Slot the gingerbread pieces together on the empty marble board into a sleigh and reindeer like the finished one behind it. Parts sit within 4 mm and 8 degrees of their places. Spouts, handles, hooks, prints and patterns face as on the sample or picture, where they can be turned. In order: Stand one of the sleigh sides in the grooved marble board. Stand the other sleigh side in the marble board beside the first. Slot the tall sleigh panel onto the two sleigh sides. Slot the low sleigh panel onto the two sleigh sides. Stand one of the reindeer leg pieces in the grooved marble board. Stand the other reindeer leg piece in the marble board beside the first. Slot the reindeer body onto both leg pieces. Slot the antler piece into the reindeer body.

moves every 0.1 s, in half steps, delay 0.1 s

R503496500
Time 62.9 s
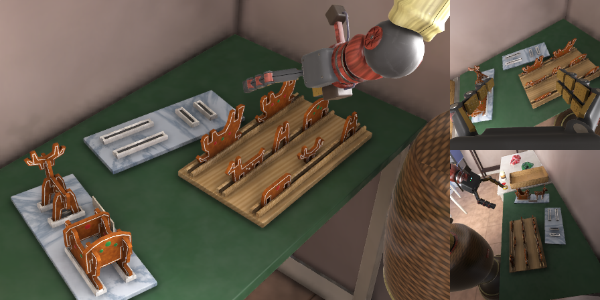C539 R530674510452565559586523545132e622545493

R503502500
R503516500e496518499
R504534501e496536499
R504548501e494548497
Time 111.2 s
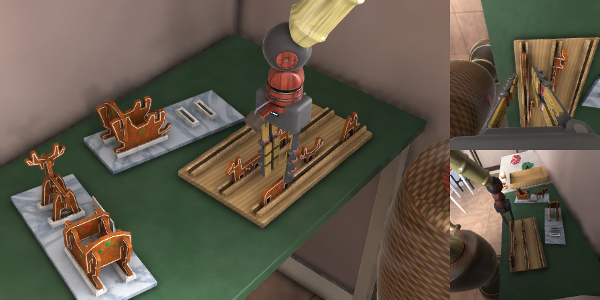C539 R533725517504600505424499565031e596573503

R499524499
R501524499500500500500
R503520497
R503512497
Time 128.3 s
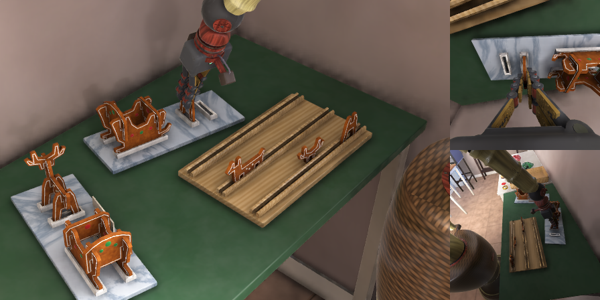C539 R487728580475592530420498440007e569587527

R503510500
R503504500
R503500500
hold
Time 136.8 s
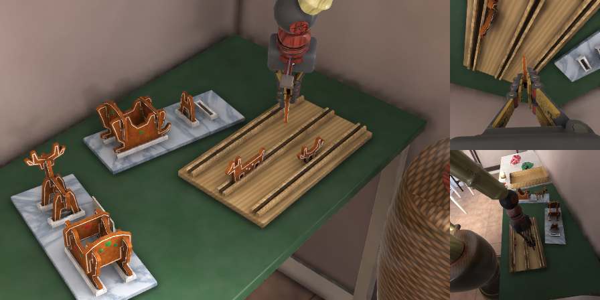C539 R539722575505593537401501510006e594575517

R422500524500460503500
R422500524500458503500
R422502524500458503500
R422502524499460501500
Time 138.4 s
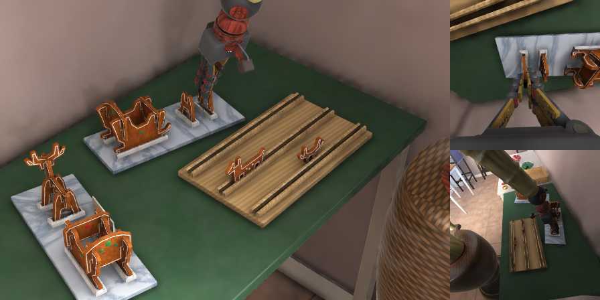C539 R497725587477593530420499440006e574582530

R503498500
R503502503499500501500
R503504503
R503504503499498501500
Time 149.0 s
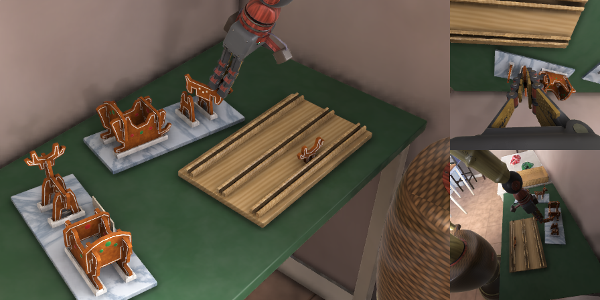C539 R505708564468592521445500416006e591566517

R497496528500460503500
R496496530500458503500
R497496531501458501500
R497496531500458500500
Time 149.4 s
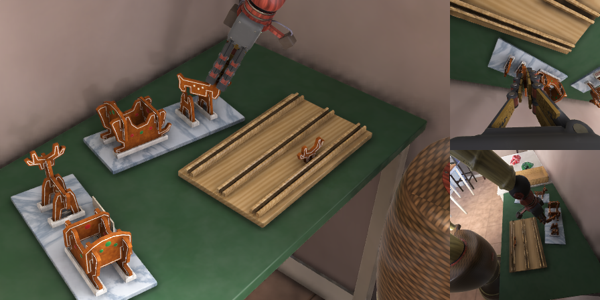C539 R504708570463592511469499405006e591568522

R497496531500458500500
R497496531500458500500
R499500530501458501500
R497500531501460501500
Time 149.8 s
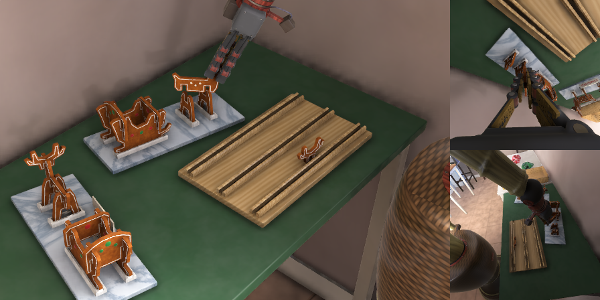C539 R502708576461592500498499400006e590572529

R499502533500460500500
R499502533500460500500
R500504531500460500500
R499502530501460501500
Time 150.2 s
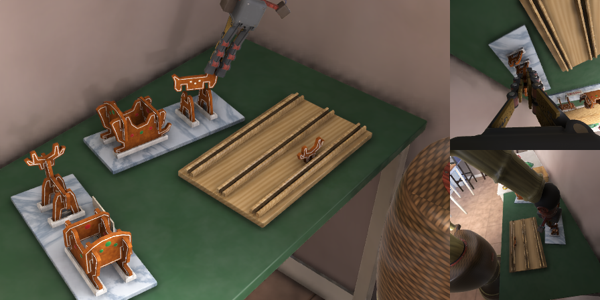C539 R502709583463592489526499404006e587576536

R499502530501462501500
R499502527499466501500
R499502524499470501500
R500504517500478500500
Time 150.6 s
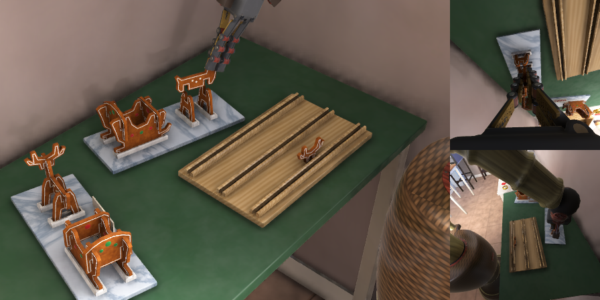C539 R501710589467592480551499414006e584581544

R501502510501486501500
R503500503
R503498500500498500500
hold
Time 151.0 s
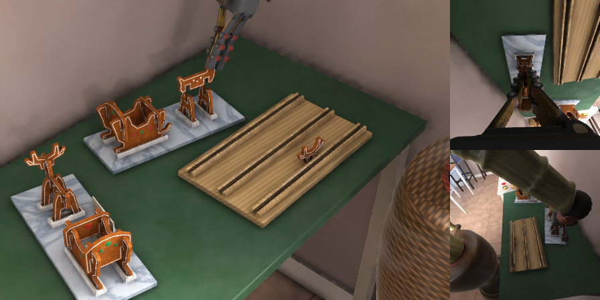C539 R500711592469592476561500420006e582584547

R500498500
hold
hold
hold
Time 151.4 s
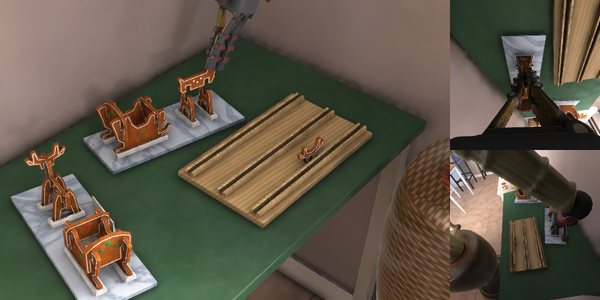C539 R500712592469592476561499421006e581584548

hold
R503500500501500501500
R503502500
R504504499
R503504500499500501500
R503506500
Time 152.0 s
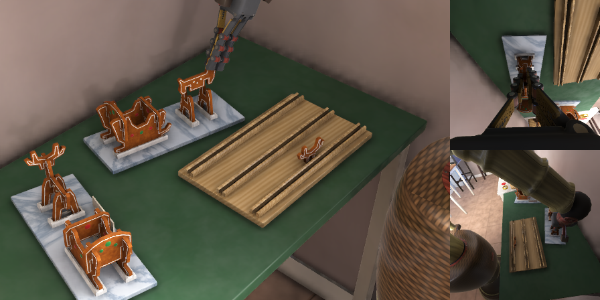C539 R500712592469592476561500421006e581585547

R503508500
R503512500
R503518500
R501522499
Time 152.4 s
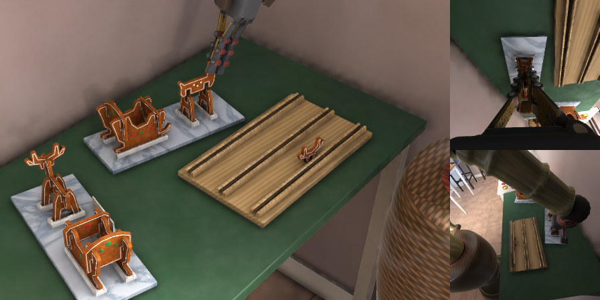C539 R501715592469592475561500421006e581586549

R501522499
R501518499
R503514500
R503510500
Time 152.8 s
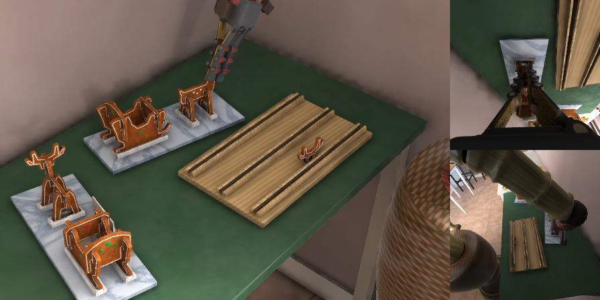C539 R500720592469592475561499421006e579588550

R503506500
hold
hold
hold
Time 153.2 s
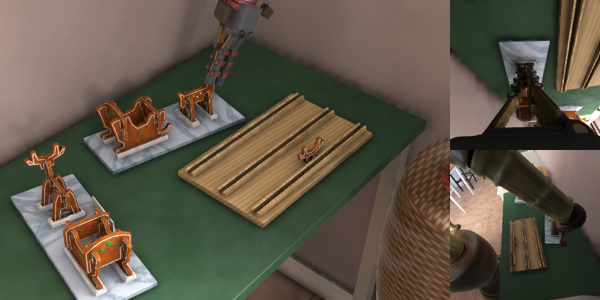C539 R501722592468592475561500421006e579589551

hold
R501496499500500500525
hold
hold
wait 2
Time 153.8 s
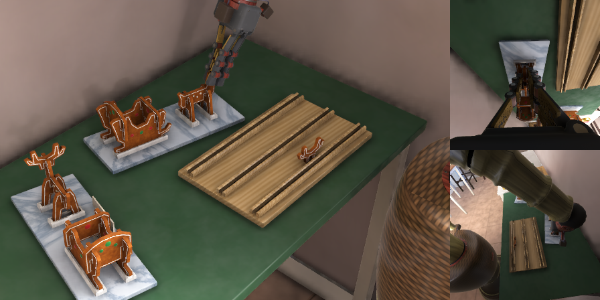C539 R500722592469592475561500421016e579589551

hold
hold
hold
hold
R503484500
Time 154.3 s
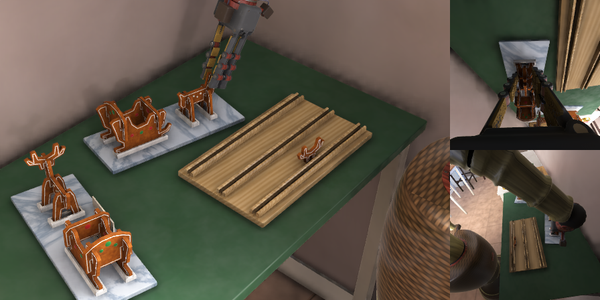C539 R500722592469592475561500421031e579589551

R504468499
R506446497
R511438492
R527442482
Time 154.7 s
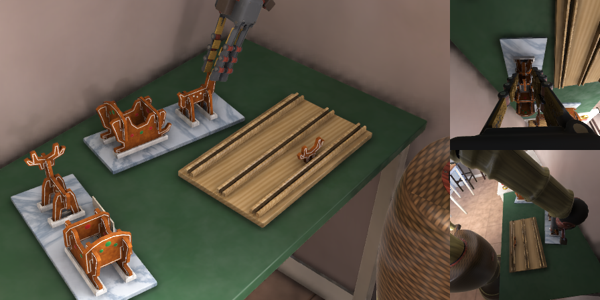C539 R501715591468592476561500421031e581586549

R547460467500498500500
R565486455500496500500
R579504446501494499500
R589518439501494499500
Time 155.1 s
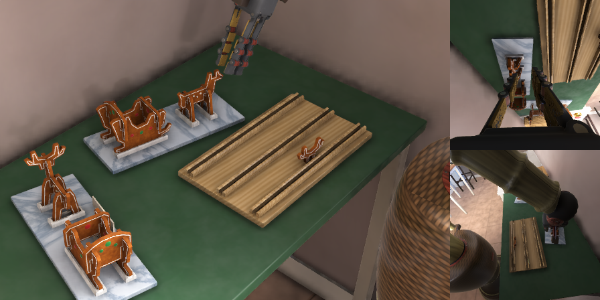C539 R511709585469592476562500421031e588579542

R590520438501494499500
R592522434499494499500
R592522434499494499500
R593522435500494497500
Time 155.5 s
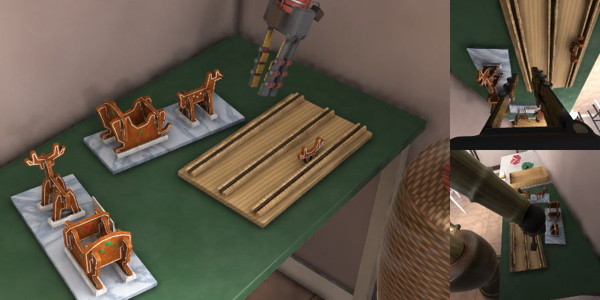C539 R529713572470592475565501424031e597574535

R592522436500492497500
R589522439
R583522442500494497500
R571520452
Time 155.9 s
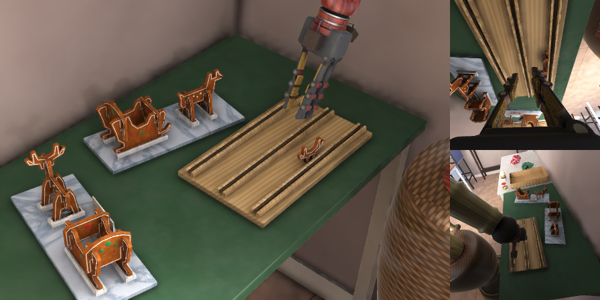C539 R547718560471592475568501426031e606571528

R555518462501496499500
R535512476
R518506487499498499500
R507502496
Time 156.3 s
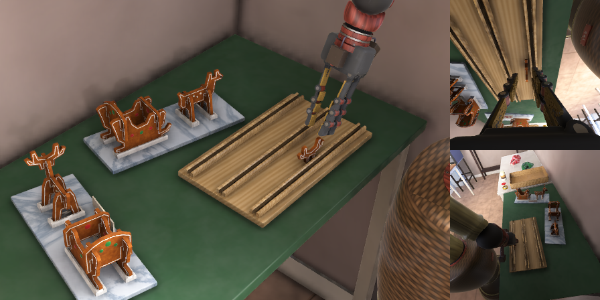C539 R557722553472593475569501428031e610570524

hold
hold
hold
R503506500
R503516500
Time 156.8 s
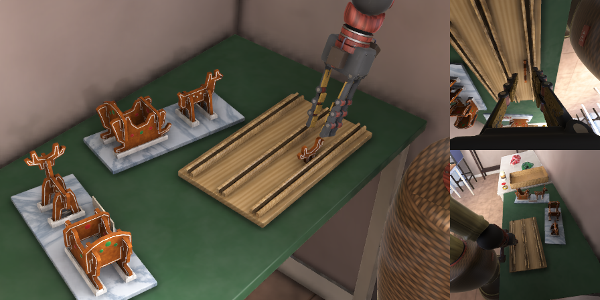C539 R557722552473593474570500428031e610570524

R504528501
R504532501
R504530501
R503524500
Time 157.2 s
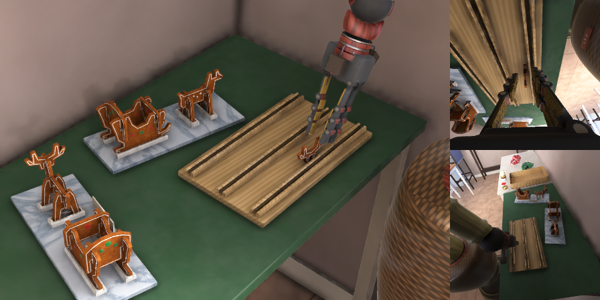C539 R558728553473593474570500428031e608573528

R503516500
R501510499
hold
hold
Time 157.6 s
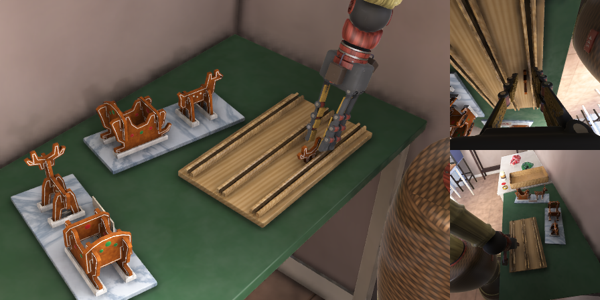C539 R558732553473593474570500428031e606575531

R503496500
R503498500501500501477
hold
R501498499500500500500
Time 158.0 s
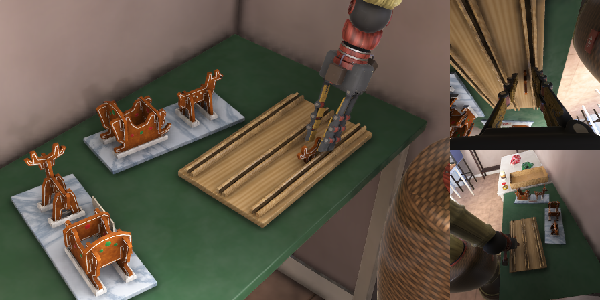C539 R558732553473593474570500428031e606576530

hold
hold
hold
hold
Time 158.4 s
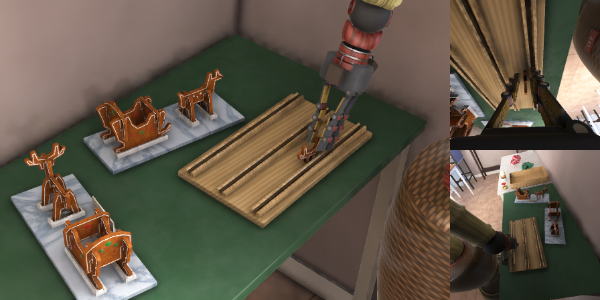C539 R558732553473593474570500428019e606576531

hold
hold
R503496500500500500497
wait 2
R501498499500500500509
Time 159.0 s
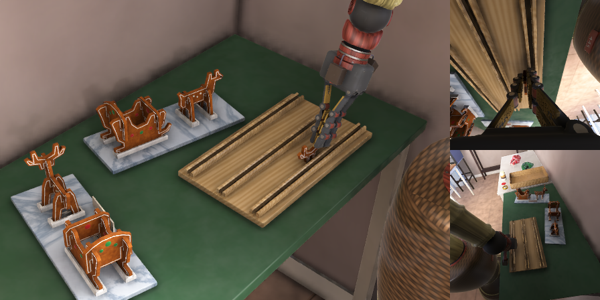C539 R558732553473593474570500428007e606575530

hold
hold
hold
R503484500
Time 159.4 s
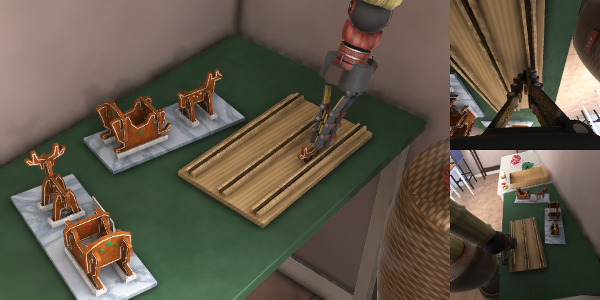C539 R558732553473593474570500428006e606576531

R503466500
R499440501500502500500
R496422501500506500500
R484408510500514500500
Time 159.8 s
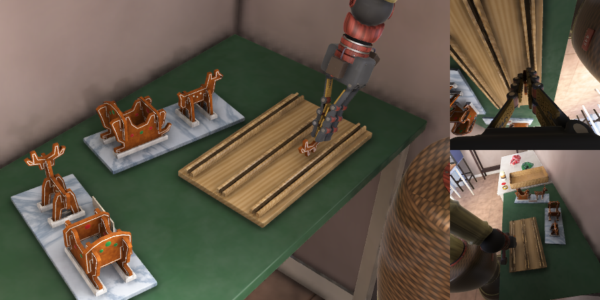C539 R558727553473593474569500428007e609572527

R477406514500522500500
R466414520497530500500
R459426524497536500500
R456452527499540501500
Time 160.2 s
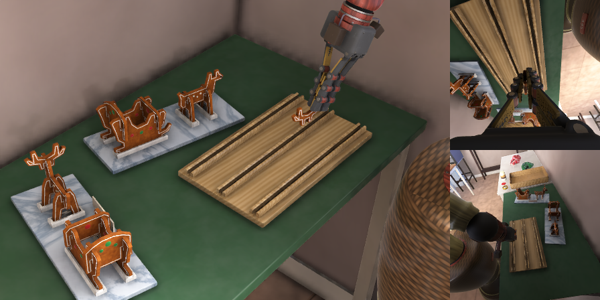C539 R553709556470593479558500419007e616565516

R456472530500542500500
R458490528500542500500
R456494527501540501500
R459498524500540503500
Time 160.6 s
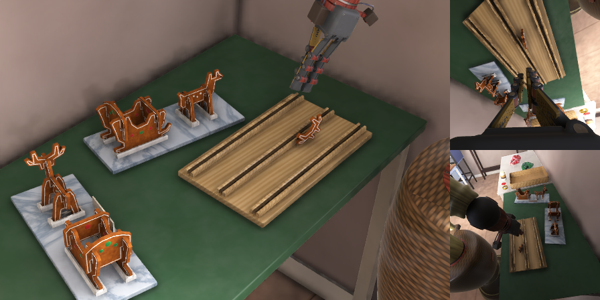C539 R544702561465593487533499406006e616563514

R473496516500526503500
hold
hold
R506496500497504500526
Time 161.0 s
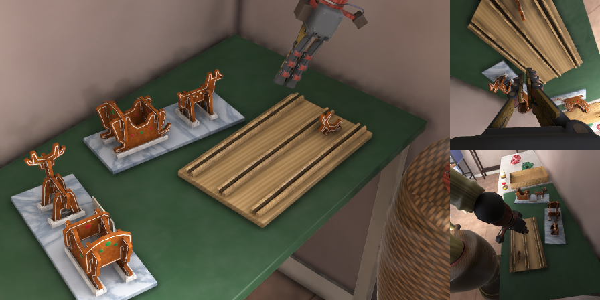C539 R538702565463593494515500401006e614563514

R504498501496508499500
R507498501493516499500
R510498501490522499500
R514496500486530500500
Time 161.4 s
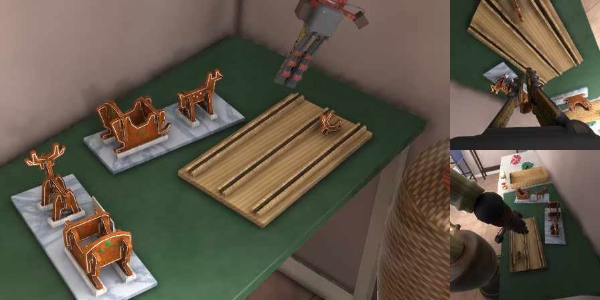C539 R538702565463593494509497400006e614563515

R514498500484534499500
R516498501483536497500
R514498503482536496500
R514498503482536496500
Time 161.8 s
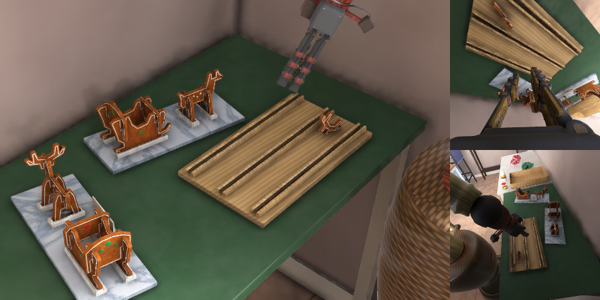C539 R541702565462592492487486402032e615562515

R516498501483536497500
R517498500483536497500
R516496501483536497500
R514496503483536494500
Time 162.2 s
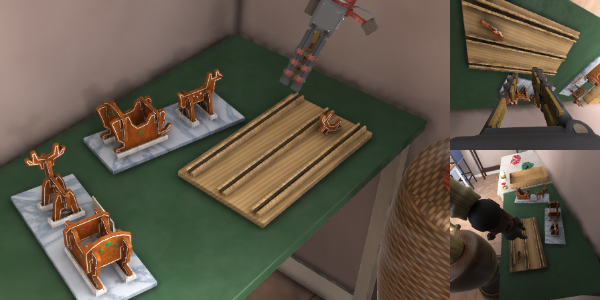C539 R543702566462592490462475411032e615562516

R514498503483536494500
R516498501482536496500
R516498501482536496500
R516496501483536494500
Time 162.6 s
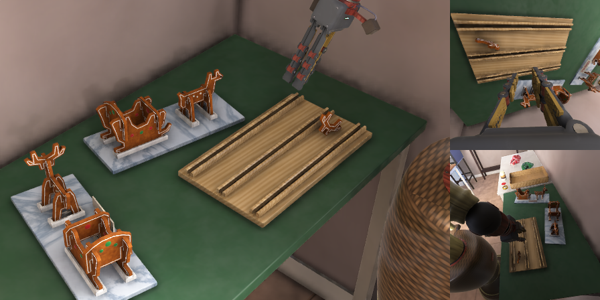C539 R546702566463592488440467427032e615562517

R513498501483536494500
R514498500484536496500
R516500501483534494500
R516502501483534494500
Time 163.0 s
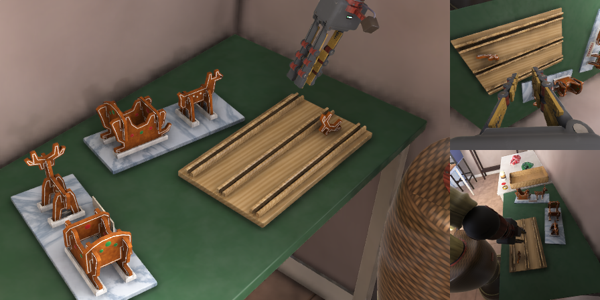C539 R548702566463592487423462449032e616561518

R514504503483536494500
R514508500483536494500
R516510501483536494500
R516514501483536494500
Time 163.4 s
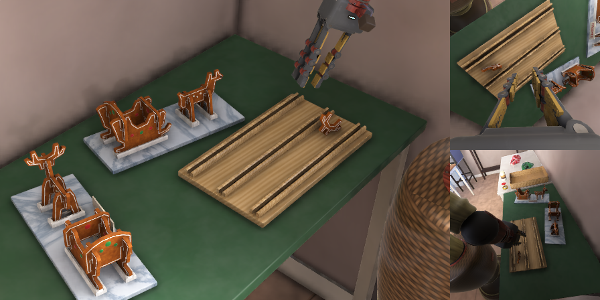C539 R551704567463592485412460474032e615561519

R514514503483536494500
R514514500483536494500
R514512500482536493500
R514512500482534493500
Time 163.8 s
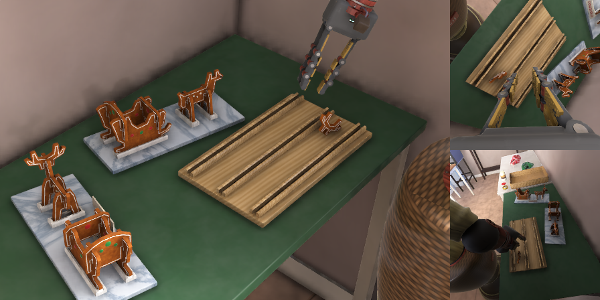C539 R553707568463591483407462502032e615562523

R516514501483534492500
R514514503484536493500
R516514501484536493500
R514512500483536494500
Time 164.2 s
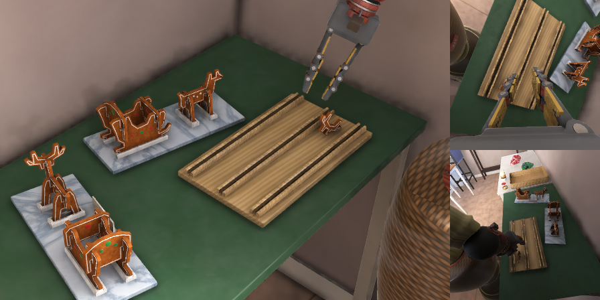C539 R556710568463591481410469529032e614563526

R514512500482536493500
R513512501483536492500
R514514503483534492500
R513514501483534492500
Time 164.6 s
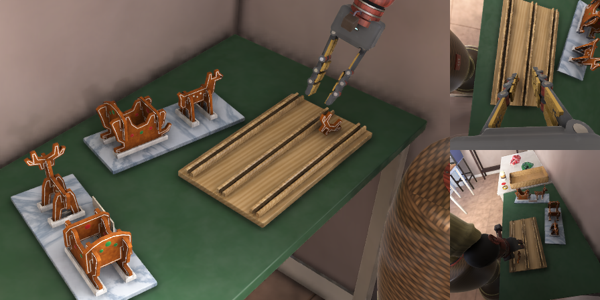C539 R559713568463590479419479555032e613564530

R514514500483534492500
R514514500483534492500
R514512500486532492500
R511512500487526493500
